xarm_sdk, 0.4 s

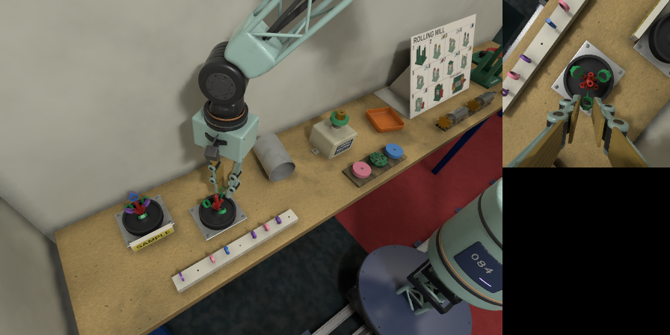R 656 -535 88, 4 1 -100, 50 -87 1, 22. Camera 865 -146 718, -38 -50 -78, -84 54 5
arm.set_servo_cartesian([656.4, -534.7, 87.6, 179.4, -2.1, 30.0])
arm.set_gripper_position(105)

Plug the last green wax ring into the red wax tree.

arm.set_servo_cartesian([663.7, -530.3, 78.1, 179.4, -2.2, 30.0])
